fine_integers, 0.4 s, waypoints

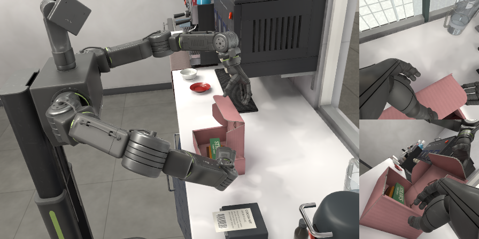R 526 -151 980, 14 53 -84, 24 80 55, 22, tips 13 22 104, 18 57 105, 3 57 105, -10 58 102, -23 58 92. L 609 -18 1153, -43 -44 -79, -88 3 47, 71, tips 13 3 104, 18 -81 105, 4 -80 105, -11 -81 102, -23 -81 89. Base. Camera 337 -1069 1725, 5 86 -51, 99 -11 -8
52632,-15106,98041,4197,29195,8756,2200,1255,2201,10413,1768,5663,10532,323,5658,10486,-1019,5754,10244,-2345,5849,9196,60868,-1837,115283,18190,-16775,-235,7053,1295,253,10449,1799,-8084,10509,367,-8038,10530,-1070,-8067,10242,-2282,-8122,8901,0,0,0

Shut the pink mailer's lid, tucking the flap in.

53734,-14907,97641,3066,29143,9441,2193,1266,2178,10416,1766,5601,10512,325,5606,10504,-1022,5749,10247,-2338,5836,9195,62249,-1759,115081,18007,-16221,-824,7054,1303,163,10448,1791,-8065,10584,372,-8054,10530,-1064,-8051,10233,-2285,-8135,8895,-9,19,-2
